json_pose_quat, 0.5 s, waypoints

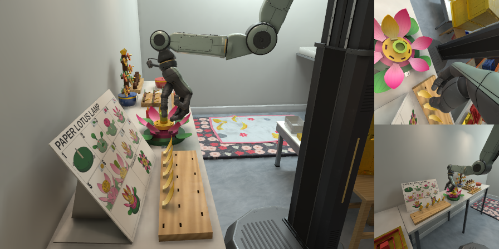R 518 -63 162, 39 48 -79, -87 -8 -48, 18, tips 20 38 149, 30 75 150, 8 75 150, -14 48 80. Base. Camera 638 878 517, -18 -91 -38, -98 19 0
{"arm": {"position": [0.518, -0.063, 0.162], "rotation": [0.326, -0.736, 0.594, -0.002], "gripper": 0.018, "thumb": [0.020, 0.038, 0.149], "index": [0.030, 0.075, 0.150], "middle": [0.008, 0.075, 0.150], "ring": [-0.014, 0.048, 0.080]}, "base": [0.000, 0.000, 0.000]}

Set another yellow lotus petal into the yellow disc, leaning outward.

{"arm": {"position": [0.519, -0.021, 0.120], "rotation": [0.284, -0.660, 0.692, 0.065], "middle": [0.008, 0.074, 0.150], "ring": [-0.014, 0.048, 0.079]}}
